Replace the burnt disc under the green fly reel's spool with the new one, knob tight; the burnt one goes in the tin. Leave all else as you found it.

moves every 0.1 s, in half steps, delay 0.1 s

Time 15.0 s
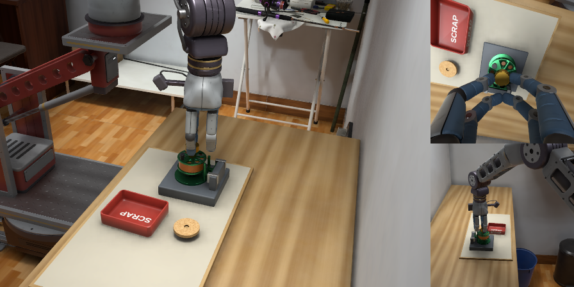C530 R496616440500600500488500599020t518482647i518519646m482506642r482494642e463504515

R499500502
hold
Rt500511496i500485495m500494498r500506498
Rt500504499i500495499m500498499r500502499
R500500500500504500500t500499500i500501500m500501500r500499500
R501500498500512500500
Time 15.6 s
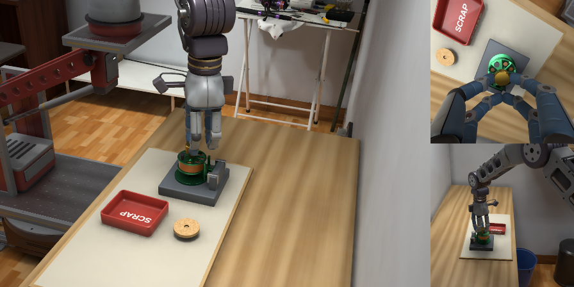C530 R496616440500600500483500599022t518481647i518519647m482506643r482494643e463504515

R500500496500526500500i500501500m500501500r500499500
R498500490500562500500t500499500i500501500m500501500r500499500
R496500485500598500500t500497500i500503500m500503500r500497500
R495500482500618500500
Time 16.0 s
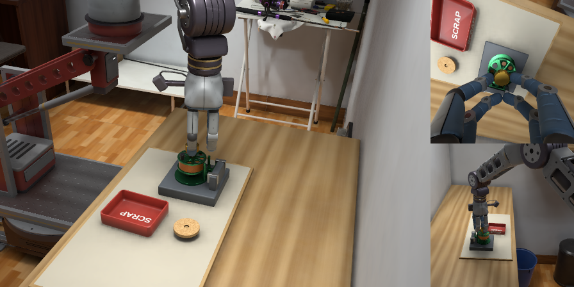C530 R496616439500600500506500600025t518479647i518520647m482508643r482492643e463505514

R492500483500622500500m500503500r500497500
R489498486500622500500t500501500m500508502r500492502
R485500489500622500500i500499500m500509503r500491503
R483500494500624500500m500509503r500491503
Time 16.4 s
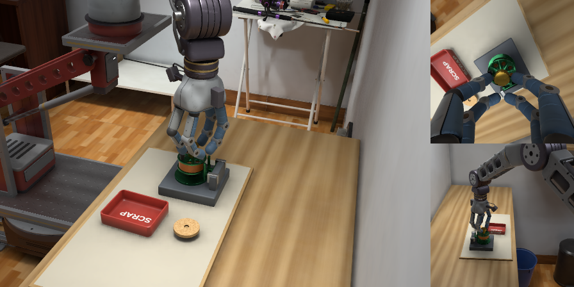C530 R494616436500600500586500551029t518478647i518523647m482513644r482487644e462507512

R481500498499624502500m500506502r500494502
R481500503499622502500
R482502505500622500500m500502501
R483500508500622500500
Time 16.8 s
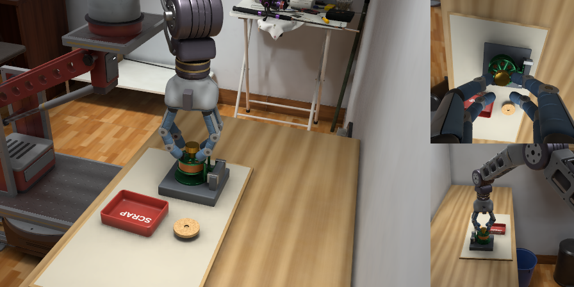C530 R490617436500600500594500466027t518478647i518522647m482521646r482479646e460506512

R486498511500622500500m500501500r500499500
R491500516499622502500
R493500516499622502500
R498500519500622500500
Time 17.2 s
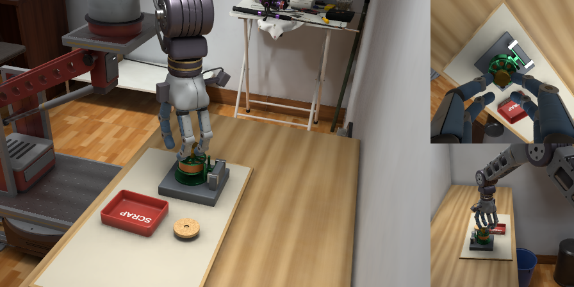C530 R488616438500600500543500410027t518478647i518522647m482521647r482479646e459504513

R501498518500622500500
R505500518500622500500
R508502517500622500500
R511500514499622502500
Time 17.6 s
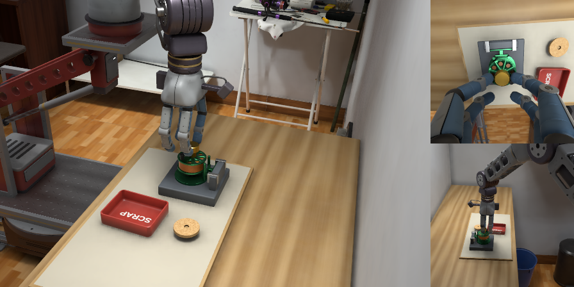C530 R488616442500600500448500415027t518478647i518522647m482522646r482478646e459500516

R515500511499622502500
R518500508500622500500
R518500504500622500500
R518500499500624500500
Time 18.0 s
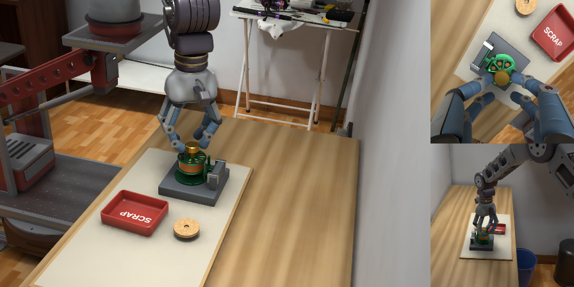C530 R491616444500600500401500486027t518478647i518522647m482522646r482478646e461500516

R518500495500624500500
R517500492500622500500
R514500489499614502500
R508500493499574502500
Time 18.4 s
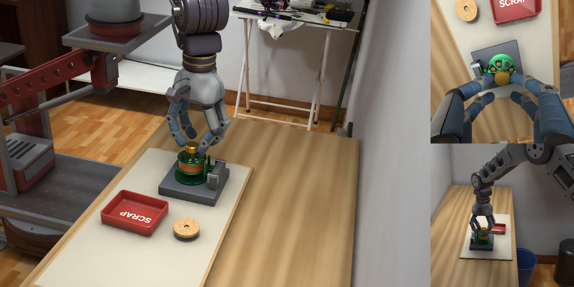C530 R495616443500600500426500568027t518478647i518522647m482522646r482478646e463502516

hold
hold
hold
Rt500505500i500496500m500497500r500503500
R500500500500496500500t500506500i500495500m500495500r500504500
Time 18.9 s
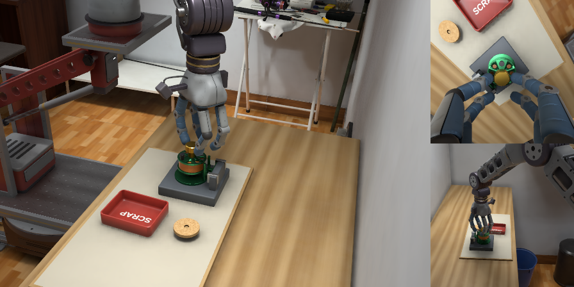C530 R496616442500600500443500582027t518478647i518522647m482522646r482478646e463503516

R499500502500488500500i500495500r500504500
R497500503501474498500t500502499i500499499m500499500r500501500
R492500507501438498500t500507497i500491497m500494498r500506498
R487500509500402500500t500513495i500484494m500487495r500513495
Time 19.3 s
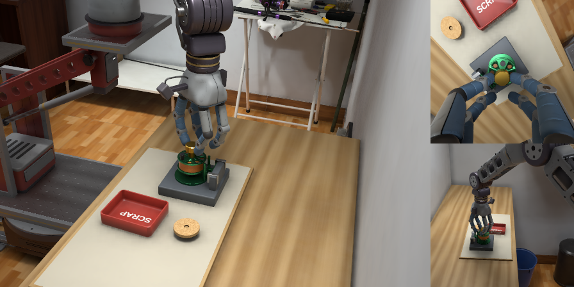C530 R495616442500600500432500573023t519481647i518520647m482518646r482482646e462502516

R485500509500382500500t500516493i500478491m500482492r500518492
R482500505500378500500r500514494
R479500502500378500500t500516494m500492497r500508497
R481498498500378500500
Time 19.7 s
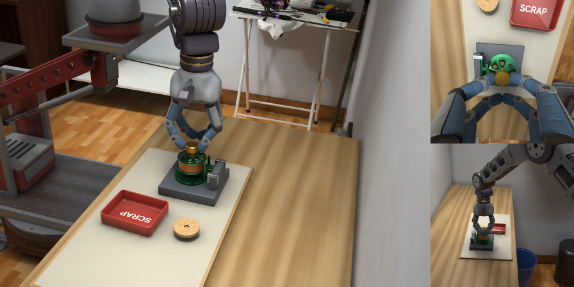C530 R492616444500600500400500509020t519482647i518519646m482506642r482494642e461500516

R484498493500376500500
R485500489500376500500
R487500485500378500500
R490498482500378500500
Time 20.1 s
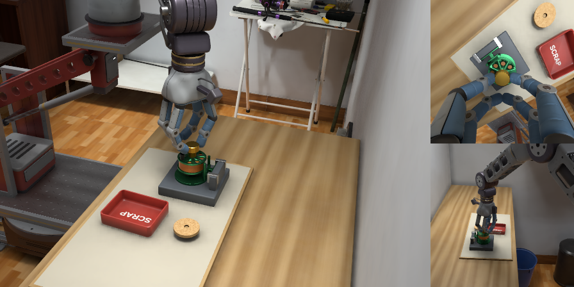C530 R488616442500600500439500421020t519482647i518519646m482506642r482494642e459500515

R495500482500378500500t499515494i500480492m500495497r500506497
R499500482500376500500
R504500482501376498500i500481493m500495498r500505498
R508500482501378498500i500480493
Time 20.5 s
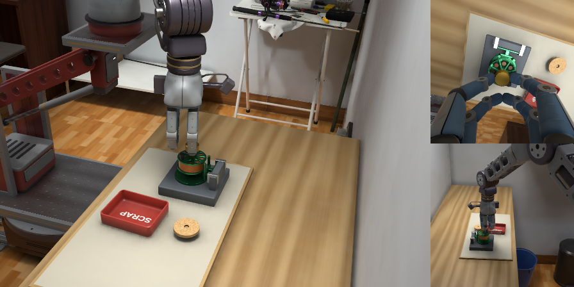C530 R488616438500600500523500403020t518482647i518519646m482506642r482494642e458503513

R511498485500378500500i500479492m500494497r500506497
R515498487500376500500
R518500490500376500500
R518500495500378500500i500480492m500495498r500505498
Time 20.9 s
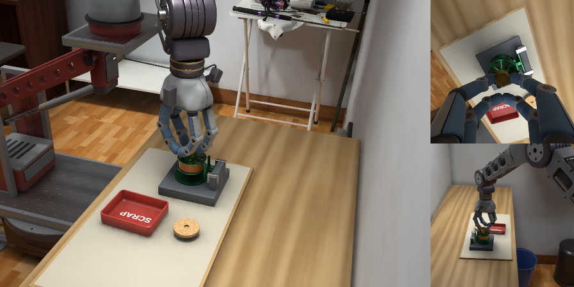C530 R490616435500600500590500456020t518482647i518519647m482506642r482494642e460506512

R519498497500378500500
R519500502500378500500
R518500508501378498500
R517498512501378498500
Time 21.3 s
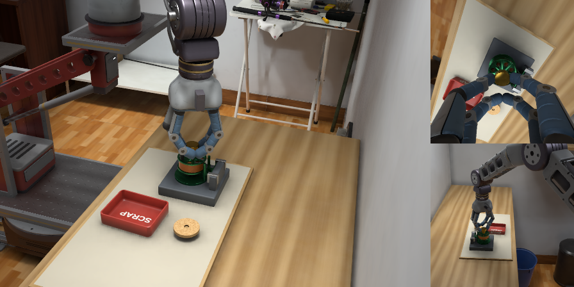C530 R493616435500600500595500531020t518482647i518519647m482506642r482494642e461507512

R513500515500378500500
R510500516500378500500
R505498518500376500500
R503498519500384500500
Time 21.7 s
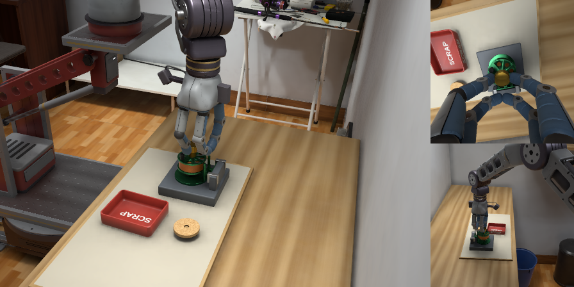C530 R496616438500600500525500597020t518482647i518519647m482506642r482494642e463505514

R501500512500426500500
R500500504
hold
Rt500514495i500481493m500496498r500504498
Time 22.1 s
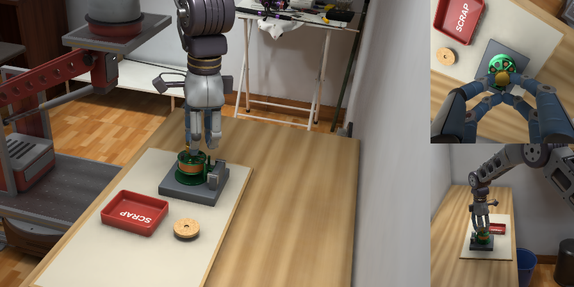C530 R496616440500600500482500598020t518482647i518519647m482506642r482494642e463504515

Rt500511496i500486495m500497499r500503499
Rt500504499i500495499m500499500r500501500
R502500501500502500500t500499500i500501500m500501500r500499500
R500500500500512500500
R502500496500526500500i500501500m500501500r500499500
R500500491500562500500t500500499m500501500r500499500
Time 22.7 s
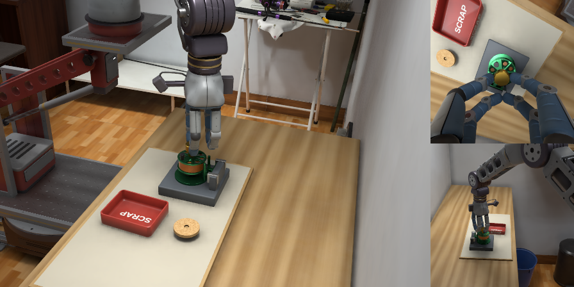C530 R496616440500600500488500599024t518480647i518520647m482507643r482492643e463504515

R498500486500600500500t500498500i500503500m500503500r500497500
R493500481500618500500t500497500i500503500m500503500r500497500
R490500482500622500500t500497500m500503500r500497500
R487500485500622500500t500499499i500500499m500506501r500494501
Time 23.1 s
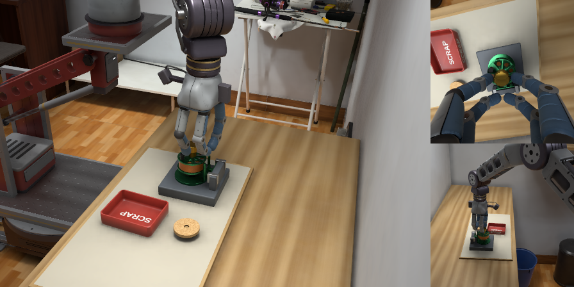C530 R495616437500600500564500577030t518477647i518523647m482510643r482490643e463506513

R484500491500624500500t500501500i500499500m500508503r500492503
R483500494500624500500t500502500i500499500m500509503r500492503
R482500496500622500500r500493503
R482500501500622500500m500504502
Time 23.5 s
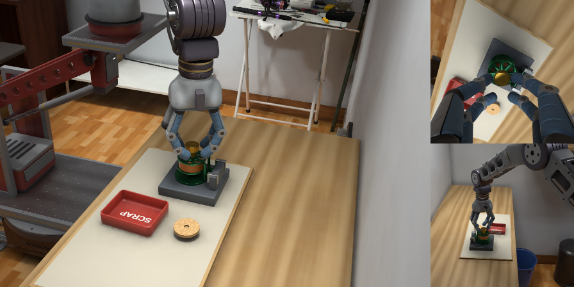C530 R492616435500600500600500499028t518478647i518522647m482519646r482481646e461507512

R482500505500622500500m500503501r500497501
R482500510500622500500
R486500511500622500500
R491500516500622500500
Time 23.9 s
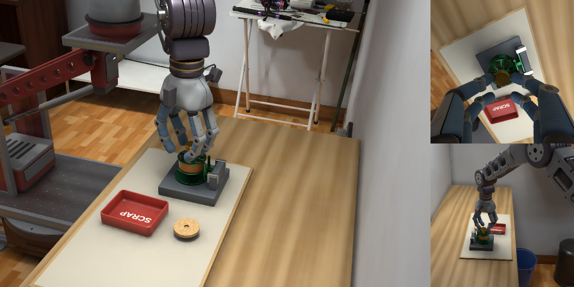C530 R488616437500600500563500422028t518478647i518522647m482522647r482479646e459504513

R494500517500624500500
R496500518502624501500
R500500520502622501500
R505500518499622502500
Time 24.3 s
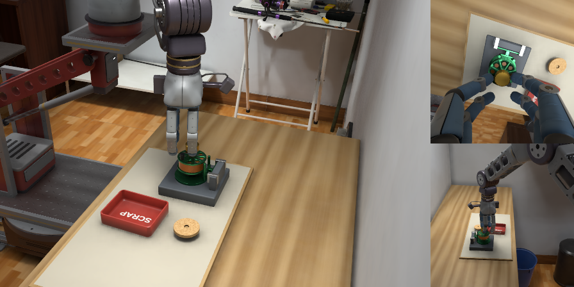C530 R487616440500600500489500401028t518478647i518522647m482522647r482479646e458502514

R508500517499622502500
R512500512500622500500
R515498511500622500500
R518500508500624500500
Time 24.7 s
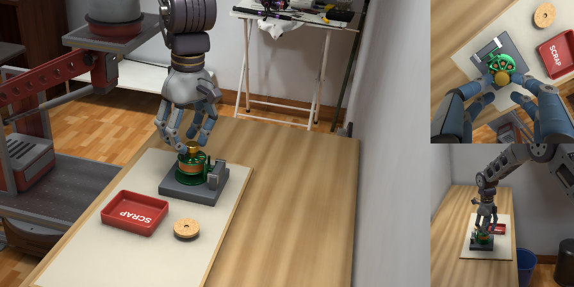C530 R489616443500600500416500445028t518478647i518522647m482522647r482479646e459500516

R518500504500624500500
R518500499500622500500
R517500497500622500500
R517500492500622500500
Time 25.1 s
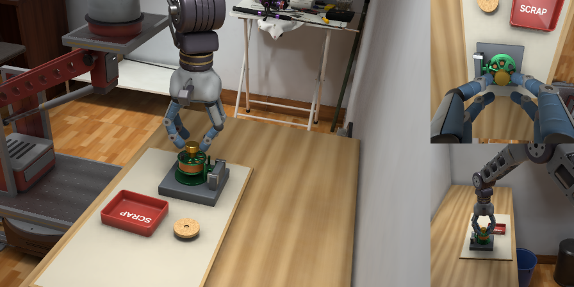C530 R494616444500600500409500541028t518478647i518522647m482522647r482479646e462501516

R514500489500614500500
R509500491500574500500
hold
R500500500500506500500
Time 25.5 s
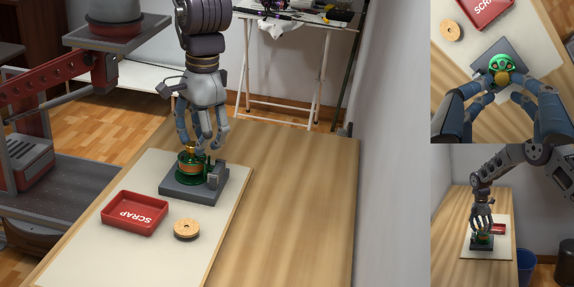C530 R496616442500600500443500582028t518478647i518522647m482522647r482479646e463502516

hold
hold
R500500500500498500500t500503500i500498500m500498500r500501500
R500500500500496500500t500506500i500495500m500495500r500505500
R499500502500488500500i500495500
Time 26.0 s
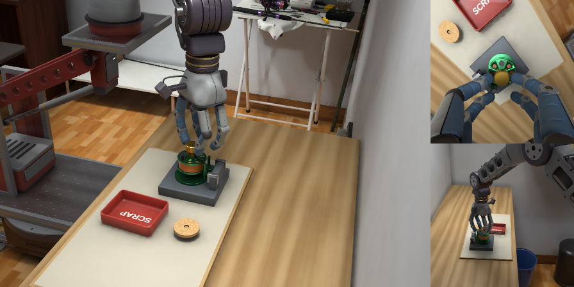C530 R496616442500600500443500582026t518479647i518521647m482521647r482479646e463502516

R497500503500474500500t500501499i500495500m500495500r500505500
R492500507500436500500t500506497i500493497m500494498r500505498
R487500509500400500500t500512495i500485494m500488495r500511495
R483498508500382500500t500517494i500480491m500483492r500516492
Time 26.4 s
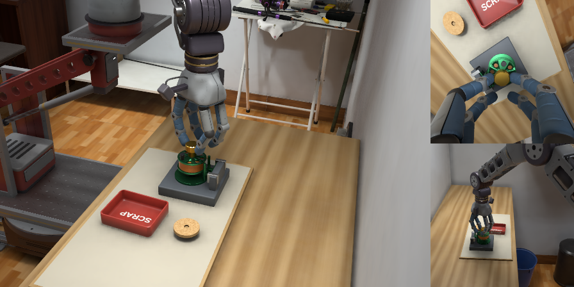C530 R495616443500600500420500559022t518481647i518519647m482515646r482485646e462501516

R482498505500378500500t500516494m500487494r500513494
R482498501500378500500t500516494i500480492
R481498498500378500500i500479492r500507498
R483498494500378500500
